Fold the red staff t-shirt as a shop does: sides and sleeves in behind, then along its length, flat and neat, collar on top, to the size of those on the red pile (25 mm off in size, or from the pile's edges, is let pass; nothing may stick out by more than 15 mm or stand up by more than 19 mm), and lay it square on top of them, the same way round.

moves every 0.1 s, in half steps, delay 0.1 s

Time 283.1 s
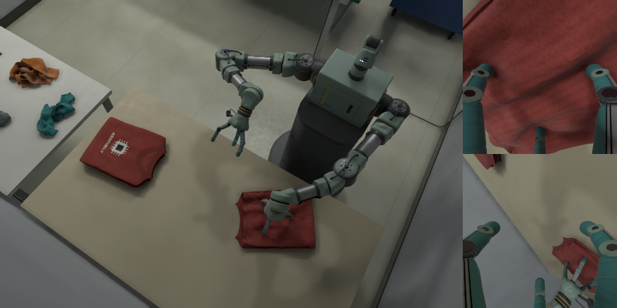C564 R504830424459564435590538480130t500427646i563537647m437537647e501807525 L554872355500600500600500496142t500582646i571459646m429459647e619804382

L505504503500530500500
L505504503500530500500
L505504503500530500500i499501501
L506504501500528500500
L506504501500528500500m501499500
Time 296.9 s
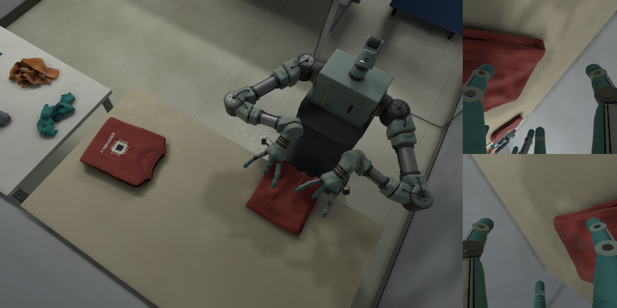C564 R541840394448557437584546472142t500418646i571541647m429541646e512812468 L593841365438559448543470415142t500582647i570459647m429459647e688813359

L502496499499496506500
hold
hold
hold
hold
hold
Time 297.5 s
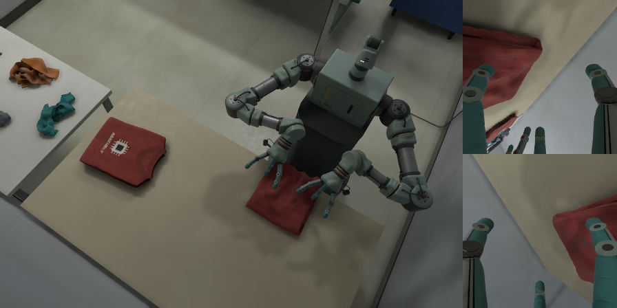C564 R542840393447557437584547472142t500418646i571541647m429541646e513812465 L593840364437556446546471416142t500582647i570459647m429459647e689815359

R499498504 L499498504
L497498503
hold
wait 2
B499500500
B493500500
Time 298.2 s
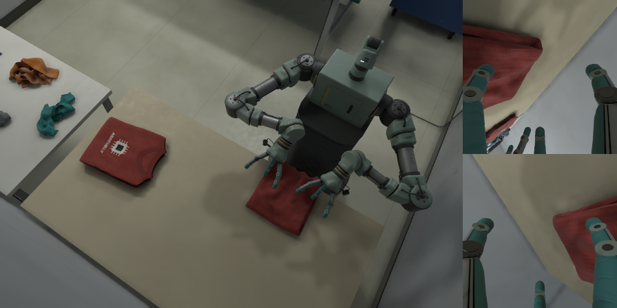C564 R542840393447557437584547472142t500418646i571541647m429541646e513812466 L593840364437556446546471416142t500582647i570459647m429459647e689815359

B481500500
B467500500
B454500500
B444500499
B437500499
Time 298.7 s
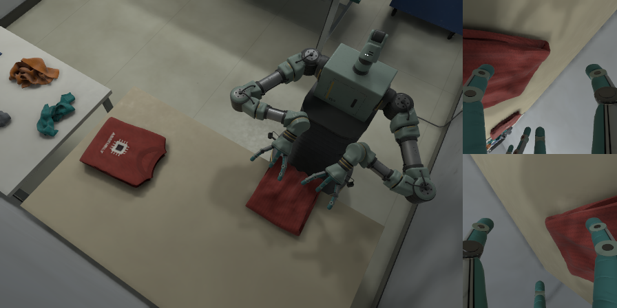C564 R550840405447557437584547472142t500418646i571541647m429541646e519811475 L601840376437556446546471416142t500582647i570459647m429459647e695814368

B433500499
B433500500
B436500500
B443500500
L498500500 B452500499
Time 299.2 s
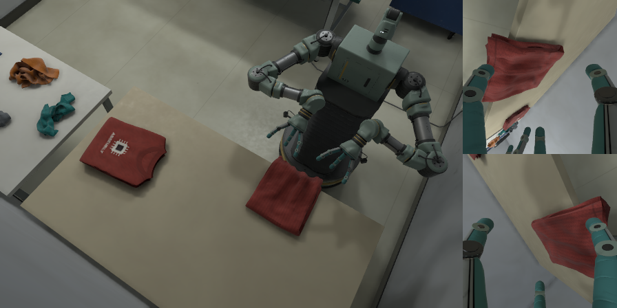C564 R570840435447557437584547472142t500418646i571541647m429541646e541812507 L621840406437556446546471416142t500582647i570459647m429459647e717815400

B463500499
B476500500
hold
hold
hold
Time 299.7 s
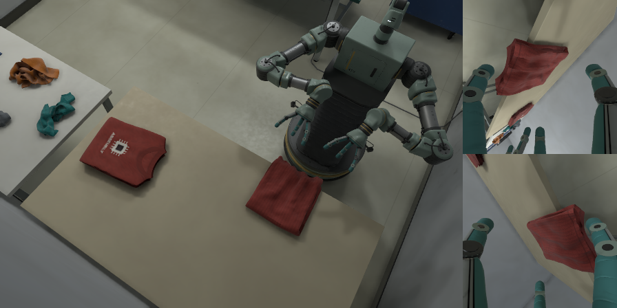C564 R577840444447557437584547472142t500418646i571541647m429541646e548812517 L628840415437556446546471416142t500582647i570459647m429459647e723815409

hold
hold
hold
hold
hold
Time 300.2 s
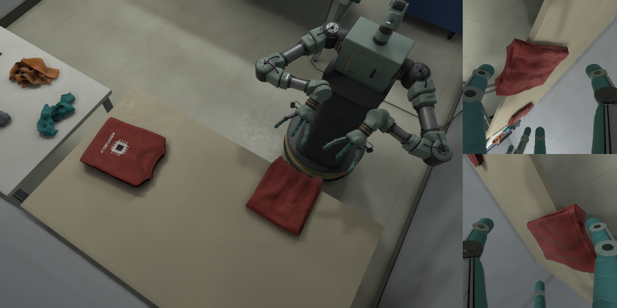C564 R576840444447557437584547472142t500418646i571541647m429541646e548812516 L627840415437556446546471416142t500582647i570459647m429459647e723815409

hold
R503502503498500501500 L499502504498500501500
R507508506495500503500 L496506507495500503500
R509514506493500504500 L494512509493500504500
R507516504490500506500 L492516508490500506500
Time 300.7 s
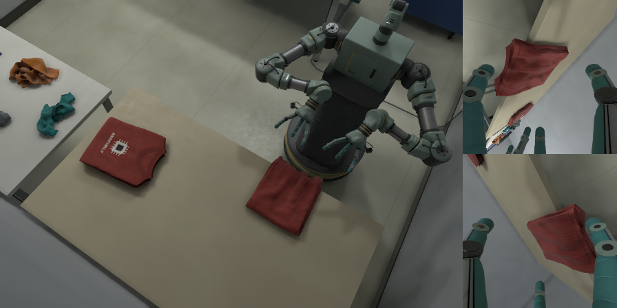C564 R577841444446555436583547471142t500418646i571541647m429541646e548814516 L627842415436554445547470417142t500582647i570459647m429459647e722817409

R507518504488500505500 L492518508490500508500
R507518504488500507500 L492520508490500508500
R509520504488500507500 L492520508488500507500
R509520504488500507500 L492520508488500507500
R507524504488500507500 L492522508488500507500
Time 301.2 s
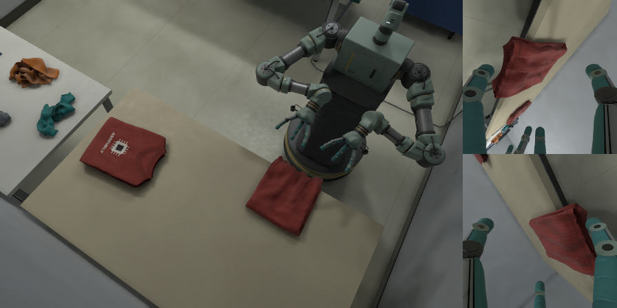C564 R578846444444546431581549466142t500418646i571541647m429541646e549821516 L624846416433545441548466419142t500582647i570459647m429459647e720825411

R507524504488500507500 L492522508488500507500
R506526501488500507500 L492524508488500507500
R508526502488500507500 L494526507486500509500
R506526501487500509500 L494526507486500509500
R506528501486500509500 L494528507486500509500
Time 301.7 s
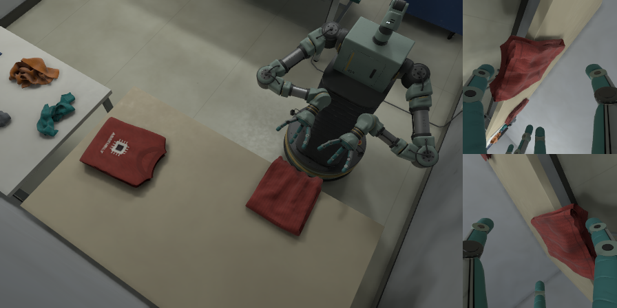C564 R579852444441536428578550462142t500418646i571541647m429541646e551829517 L623852417431535437551461423142t500582647i570459647m429459647e720834414

R504528501486500509500 L494526507487500509500
R503530503486498509500 L496530507487500509500
R503528503486498509500 L497528505486498509500
R503530503486500507500 L497530503486498509500
R501530502488500507500 L497528503488500507500
